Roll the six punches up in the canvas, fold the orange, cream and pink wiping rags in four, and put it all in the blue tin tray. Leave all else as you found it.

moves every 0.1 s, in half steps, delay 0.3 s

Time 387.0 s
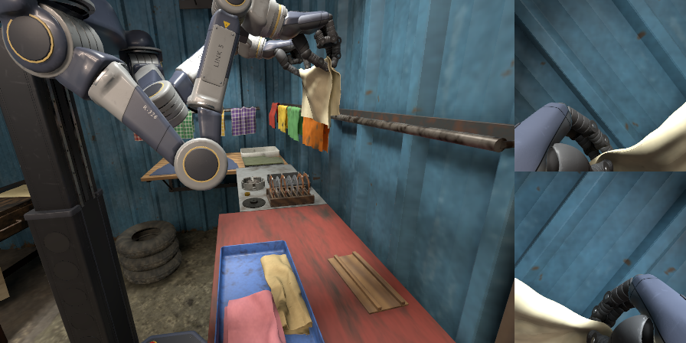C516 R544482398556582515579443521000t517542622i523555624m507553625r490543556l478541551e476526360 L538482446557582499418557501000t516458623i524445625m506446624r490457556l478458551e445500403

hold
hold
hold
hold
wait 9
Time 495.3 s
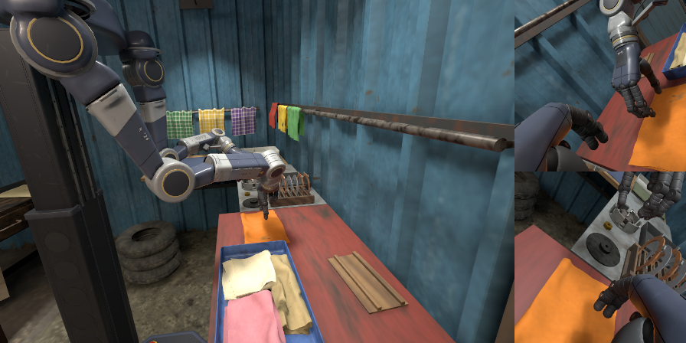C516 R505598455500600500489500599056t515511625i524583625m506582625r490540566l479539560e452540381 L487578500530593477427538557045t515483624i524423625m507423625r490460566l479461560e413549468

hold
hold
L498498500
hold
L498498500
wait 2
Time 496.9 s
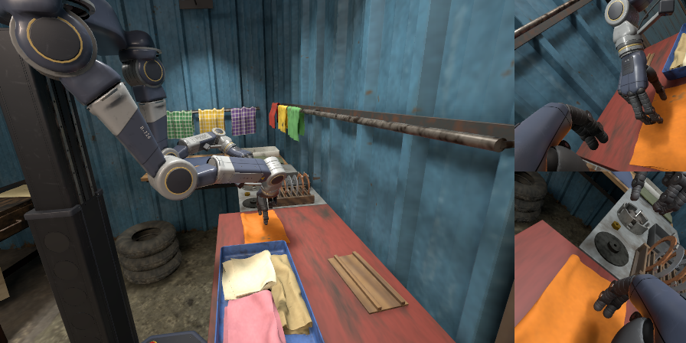C516 R504604455499600501484499599056t515511625i524583625m506582625r490540566l479539560e453539382 L487577500530593477427538557045t515483624i524423625m507423625r490460566l479461560e413549468

R496522497
R498516500
R498508500
R497508495
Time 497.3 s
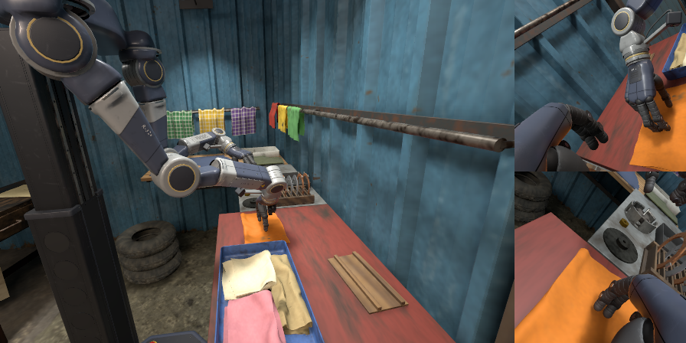C516 R503610455499600502482498598056t515511625i524583625m506582625r490540566l479539560e454538383 L487577500530593477427538557045t515483624i524423625m507423625r490460566l479461560e413549468

R497508495t499502500
hold
hold
Rt500506500i500497500m500498500
Rt500517499i499492500m500492499r500500498l500501498
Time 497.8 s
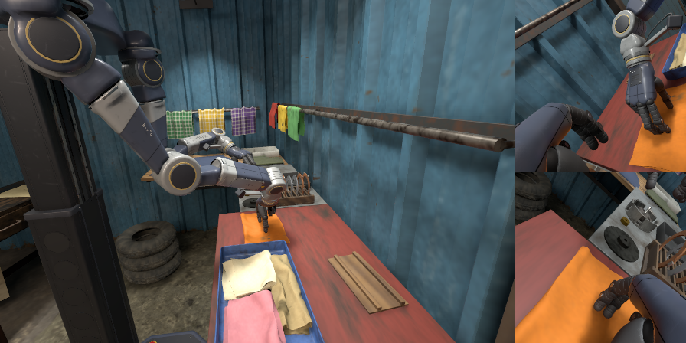C516 R503611456500600501482499598058t516509624i524583625m507582625r490540566l479539560e455537384 L487577500530593477427538557045t515483624i524423625m507423625r490460566l479461560e413549468

Rt501528495i499486498m499487497r500500497l501500497
Rt501529494i499486498m499487497
Rt501520495i500489498m500490498r500500497l501500497
Rt500504500i500494500m500495501r500500497
Rt499495503l500500498
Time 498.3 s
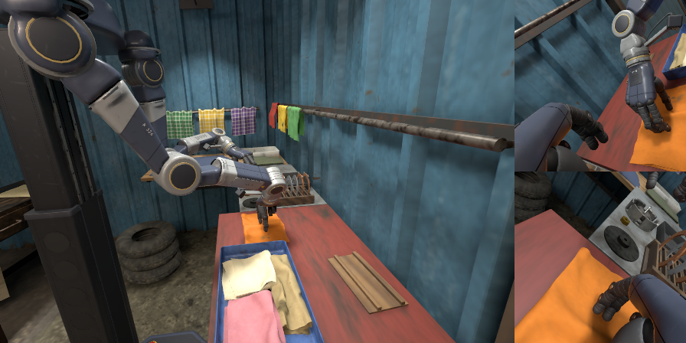C516 R504611455500600501482499598039t515521624i523575625m506575624r490540564l479539558e455537384 L487577500530593477427538557045t515483624i524423625m507423625r490460566l479461560e413549468

Rt499492503i500499501r500500497l500500498
R497504493500500500500t499494502m500500501l500500498
Rt500495502i501500501m500501501
Rt500491502i501505501m500505501r500500502l500500502
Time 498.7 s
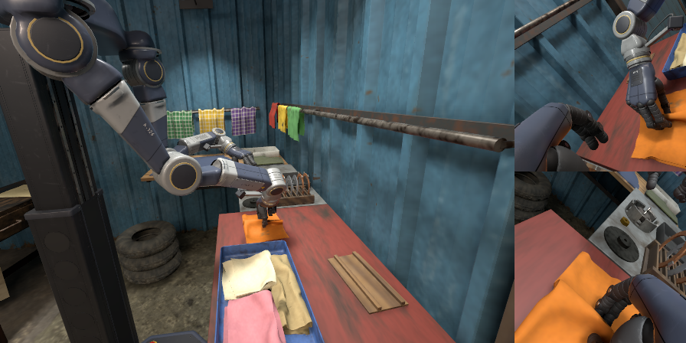C516 R503612456500600502482498598014t516537621i523566624m506565623r490540561l479539555e455537384 L487577500530593477427538557045t515483624i524423625m507423625r490460566l479461560e413549468

Rt500486502i501509501m500510501r500501505l500501504
Rt499485502i500511501m500510501l500500505
Rt499485502i500509501r500500504
Rt499486501i500507500r500500502l500499503
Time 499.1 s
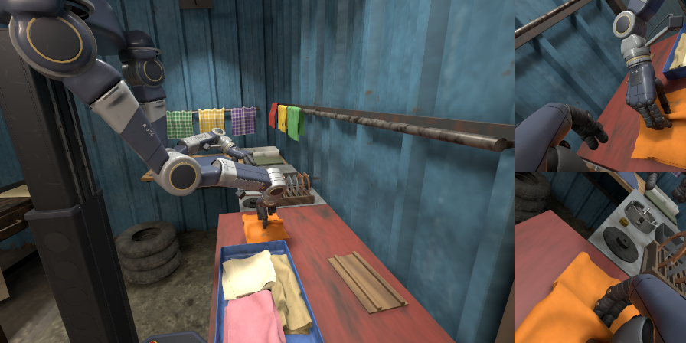C516 R504611456500600503482497598021t516531623i524567625m506568624r490540560l479539554e455537384 L487577500530593477427538557045t515483624i524423625m507423625r490460566l479461560e413549468

Rt500487501r500500502
R495508493t500488501i500501500
Rt500489501i500498500
hold
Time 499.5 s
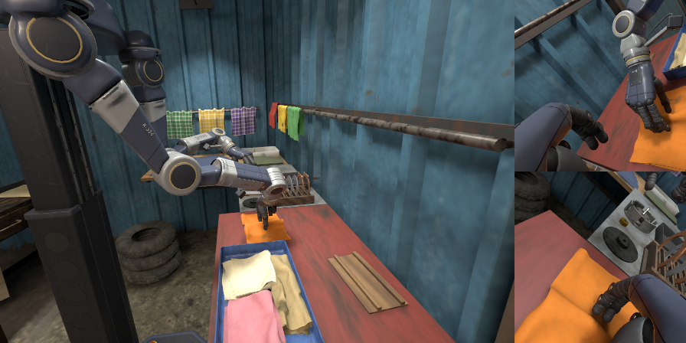C516 R504611456500600502482498598040t515522624i524577626m506576625r490540565l479539559e455537384 L487577500530593477427538557045t515483624i524423625m507423625r490460566l479461560e413549468

Rt501500500i500499500
Rt501515498i499495499m500494499r500500499l501500499
Rt502528494i499488498m500488497r500500497l501500497
Rt504537489i499484497m500483495
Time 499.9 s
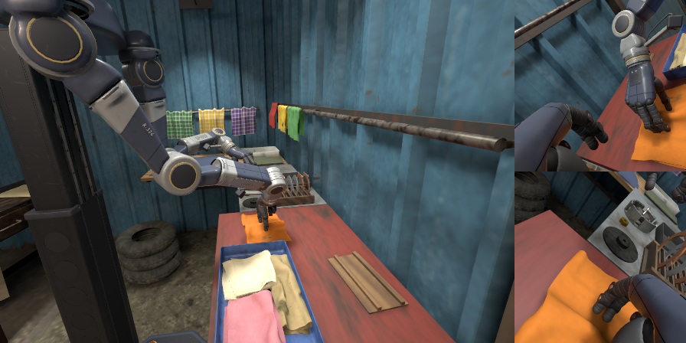C516 R504611456500600502482498598047t515515624i524577625m506576625r490541566l478539560e455537384 L487577500530593477427538557045t515483624i524423625m507423625r490460566l479461560e413549468

Rt503529490i499485497m500486495r500500497l501500497
Rt501510497i499491498m500492498r500500497l501501497
Rt499495504i500498501m500499502
Rt498492505i500500501m500501502r500500497l500500498
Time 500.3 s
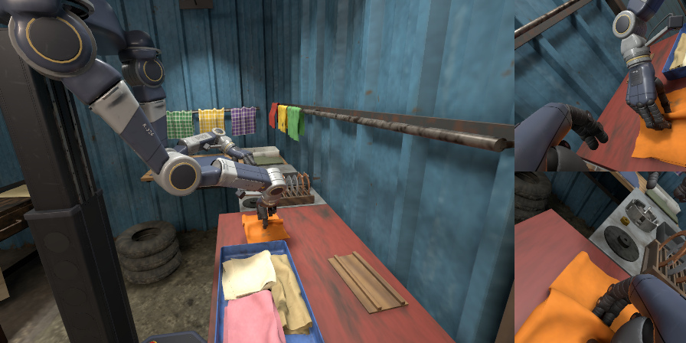C516 R504612456500600502482498598012t516539620i523567624m506565622r490541563l479539557e455537384 L487577500530593477427537557045t515483624i524423625m507423625r490460566l479461560e413549468

Rt498491504m500501502r500500497l500500498
Rt499493503i501500501l500500498
Rt499494502i501501501m500500501r499501498l500501499
Rt499494502i501502501m500501501r499502500
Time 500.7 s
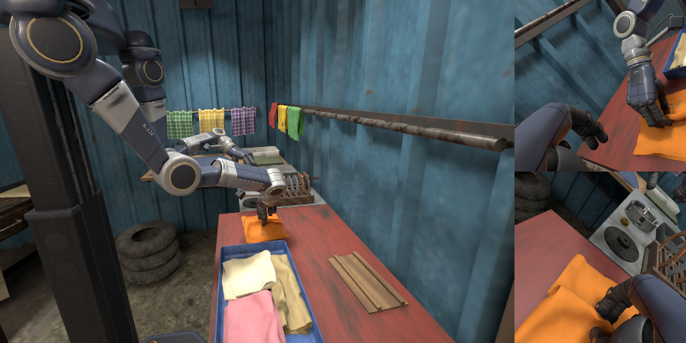C516 R503612456500600503482497598004t516542620i522562624m506560623r490541560l479539554e455537384 L487577500530593477427538557045t515483624i524423625m507423625r490460566l479461560e413549468

Rt499495502m500501501r500501501l500501501
Rt499494502r500500503l500500502
Rt500495502r500499503l500499503
Rt500501500i500499500m500498499
Rt501508498i499495499m500495498r500501500l501500500
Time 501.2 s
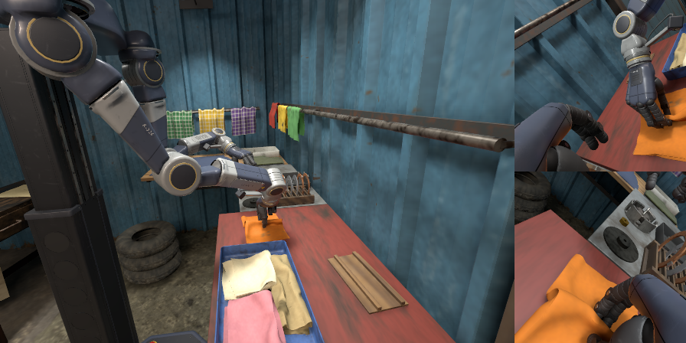C516 R504611456500600503482497598009t516538622i523562624m506561624r490542559l479541553e455537384 L487577500530593477427538557045t515483624i524423625m507423625r490460566l479461560e413549468

Rt501512496i499493498m500492497r500501498l501501498
Rt501511496r500500497
Rt501509497i500495499m500495499r500501497l500501498
Rl500500498
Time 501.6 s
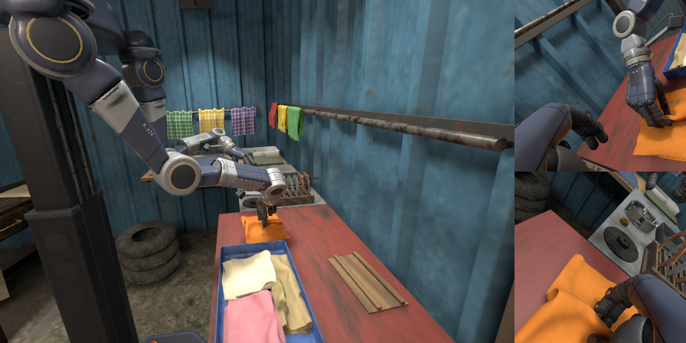C516 R503612456500600502482498598003t516541621i523560624m506558623r490541561l479540555e455537384 L487577500530593477427538557045t515483624i524423625m507423625r490460566l479461560e413549468

Ri499494499r500501498l500501498
Rt501510496m499494498r499501498
Ri499494498l500501499
Rt501511496i500493498
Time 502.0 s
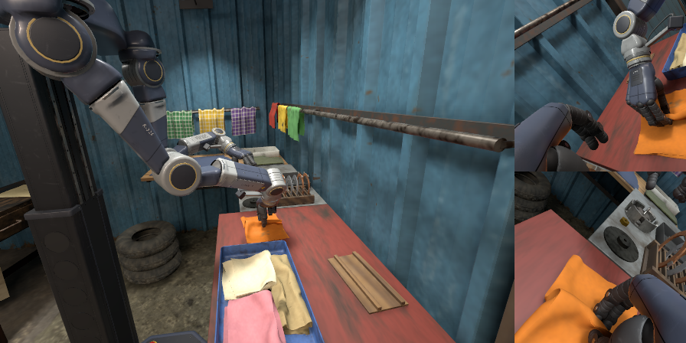C516 R504612456500600503482497598000t516543621i523559624m506556623r490542558l479541553e455537384 L487577500530593477427538557045t515483624i524423625m507423625r490460566l479461560e413549468

R497502495r500500499
R497496495
R495486495t501512496m500494498
R497474495i498493498
R498464498m500494497
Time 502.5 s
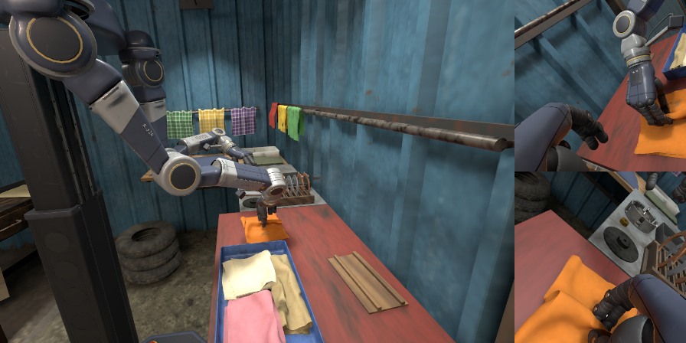C516 R503611456500600502482498598000t517543622i524558624m506555624r490543556l478542551e455537384 L487577500530593477427538557045t515483624i524423625m507423625r490460566l479461560e413549468

R498458498t501512495i498492498m500493497
R498458498
R498458498i499491497
R498458498t500513495m499493497
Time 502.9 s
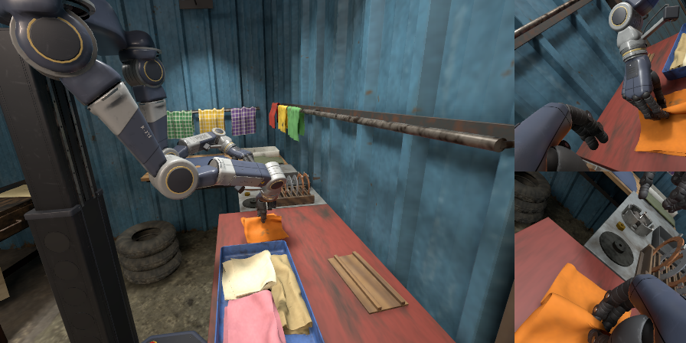C516 R503605455500600502482498598000t517544622i523558625m506555624r490543556l478542551e453539382 L487577500530593477427538557045t515483624i524423625m507423625r490460566l479461560e413549468

R498458498
R497458495
R495458495m500493497
R495458495
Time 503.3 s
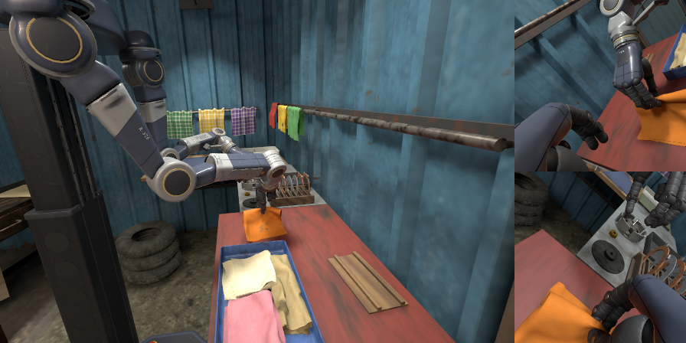C516 R503596455500600502482498598000t517544622i524557625m506554624r490543556l478542551e452540381 L487577500530593477427538557045t515483624i524423625m507423625r490460566l479461560e413549468

R497458495m500492496
R497458493t501514494i498491497
R497458493
R497462495
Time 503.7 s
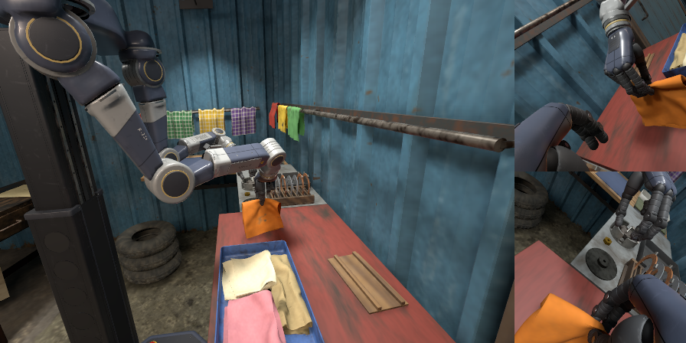C516 R503587455500600502482498598000t517544622i524557625m506554624r490543556l478542551e452540380 L487577500530593477427538557045t515483624i524423625m507423625r490460566l479461560e413549468

R497466495
R497474495
R498484498
R498492500
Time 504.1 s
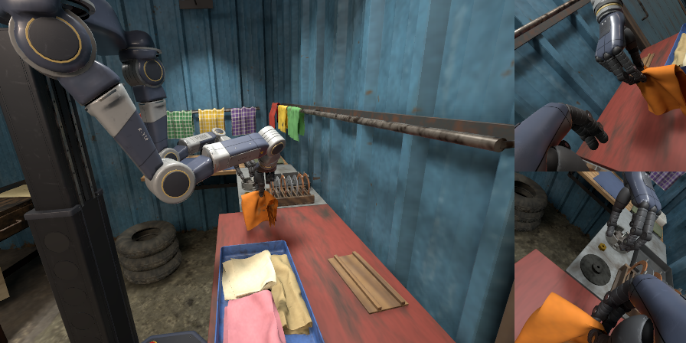C516 R502579454500600502482498598000t517544622i523557625m506554624r490543556l478542551e452540380 L487577500530593477427538557045t515483624i524423625m507423625r490460566l479461560e413549468

hold
R496498497
hold
hold
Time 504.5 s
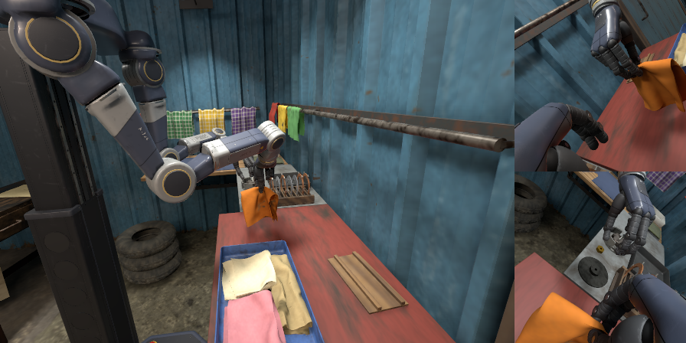C516 R502576454500600502482498598000t517544622i523557625m506554624r490543556l478542551e452540380 L487577500530593477427538557045t515483624i524423625m507423625r490460566l479461560e413549468

hold
hold
hold
hold
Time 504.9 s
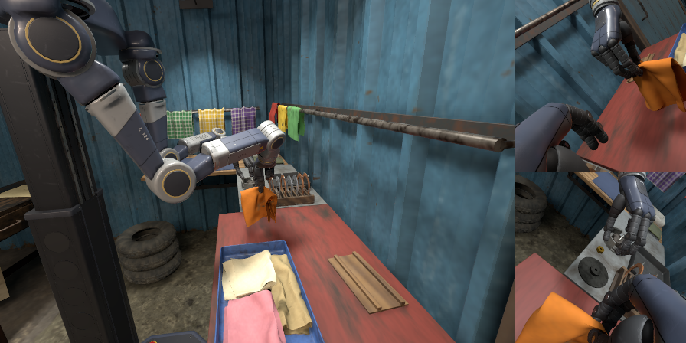C516 R502576454500600502482498598000t517544622i523557625m506554624r490543556l478542551e452540380 L487577500530593477427538557045t515483624i524423625m507423625r490460566l479461560e413549468

hold
hold
hold
hold
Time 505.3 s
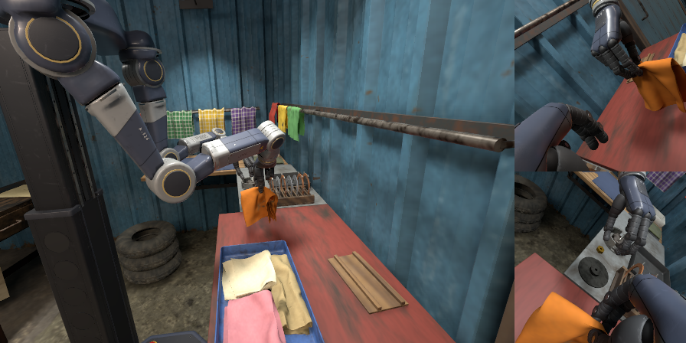C516 R502576454499600502482498598000t517544622i523557625m506554624r490543556l478542551e452540380 L487577500530593477427538557045t515483624i524423625m507423625r490460566l479461560e413549468

hold
hold
hold
hold
